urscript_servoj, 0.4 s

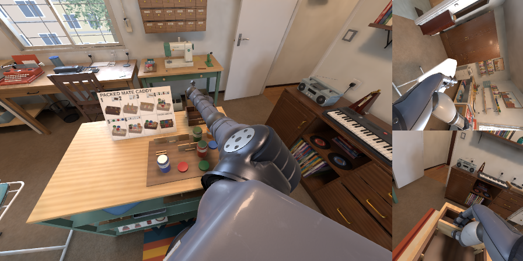R joints 39 42 4 38 -15 -81 112, 461 -764 84, 19 -27 -95, -71 -70 6, 1, tips 15 38 124, 23 55 126, 6 54 126, -10 43 56, -22 41 51. L joints 47 39 -7 132 9 -97 148, 555 336 573, 96 -23 17, -28 -86 42, 96, tips 15 12 123, 21 -106 124, 4 -106 125, -13 -107 122, -28 -104 102. Torso joints 780. Base. Head -57 47. Camera 94 -66 675, 37 -56 -74, -83 -55 0
servoj([0.6786, 0.7389, 0.0640, 0.6690, -0.2598, -1.4169, 1.9520]) # right
rq_move(251) # right
set_thumb([0.015, 0.038, 0.124]) # right
set_index([0.023, 0.055, 0.126]) # right
set_middle([0.006, 0.054, 0.126]) # right
set_ring([-0.010, 0.043, 0.056]) # right
set_little([-0.022, 0.041, 0.051]) # right
servoj([0.8285, 0.6813, -0.1305, 2.3084, 0.1488, -1.6900, 2.5805]) # left
rq_move(0) # left
set_thumb([0.015, 0.012, 0.123]) # left
set_index([0.021, -0.106, 0.124]) # left
set_middle([0.004, -0.106, 0.125]) # left
set_ring([-0.013, -0.107, 0.122]) # left
set_little([-0.028, -0.104, 0.102]) # left
set_torso([0.780])
set_base([0.000, 0.000, 0.0000])
set_head([-0.9874, 0.8277])

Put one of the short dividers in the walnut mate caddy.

servoj([0.6779, 0.7178, 0.0535, 0.5987, -0.2824, -1.3425, 2.0065]) # right
rq_move(255) # right
set_thumb([0.016, 0.050, 0.120]) # right
set_index([0.023, 0.049, 0.124]) # right
set_middle([0.006, 0.048, 0.123]) # right
set_ring([-0.011, 0.042, 0.056]) # right
set_little([-0.021, 0.041, 0.052]) # right
set_base([0.000, 0.000, 0.0006])
